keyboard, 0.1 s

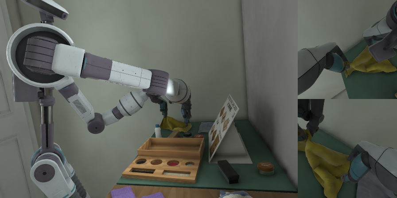R 233 426 1455, 1 100 -1, 34 0 94, 39, tips 21 17 153, 22 99 155, 9 55 93. L 70 362 1476, 5 100 -2, -41 0 -91, 0, tips 22 -63 151, 23 -84 154, 9 -56 79. Base. Camera 475, -2 15 99, 99 13 0

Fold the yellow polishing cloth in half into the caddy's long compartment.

R> f5 x1
